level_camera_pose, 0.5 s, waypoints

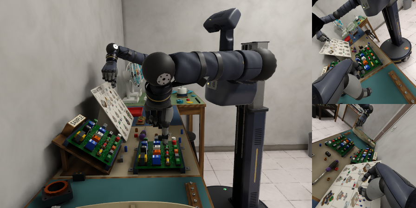R -235 138 1143, 0 100 0, -2 0 -100, 8, tips 15 31 124, 15 63 126, 7 44 74, -10 40 66, -21 39 59. L 18 219 567, 0 100 0, 1 0 -100, 28, tips 14 -17 125, 15 -77 125, 6 -44 74, -10 -40 66, -21 -39 60. Base. Camera 401, -1 21 98, 100 3 0
R441535536500600500498500400008t500500500i500500500m500500500r500500500l500500500 L504555392500600500501500400028t500500500i500500500m500500500r500500500l500500500 B500500500

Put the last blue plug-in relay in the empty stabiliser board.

done
